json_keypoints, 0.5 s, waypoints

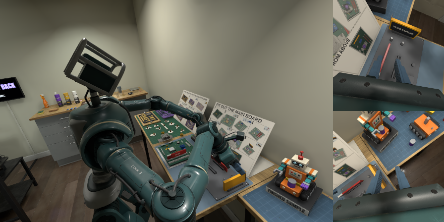R 496 -364 182, 51 -24 -82, -41 -91 1, 35. L 549 -142 99, 10 -64 -76, -99 -17 1, 32. Base. Camera 110 -732 643, 29 89 -36, 92 -36 -13
{"right": {"points": [434.3, -334.7, 280.8, 507.0, -338.6, 181.5, 484.8, -388.5, 182.3]}, "left": {"points": [537.3, -65.6, 191.1, 523.9, -146.2, 99.5, 575.0, -137.7, 99.2]}, "base": [0.0, 0.0, 0.000]}

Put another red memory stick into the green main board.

{"right": {"points": [434.5, -334.7, 280.6, 507.1, -338.6, 181.3, 484.9, -388.5, 182.0]}, "left": {"points": [560.2, -75.1, 171.1, 535.3, -153.9, 80.3, 587.1, -153.1, 80.2]}, "base": [0.1, -0.1, 0.000]}
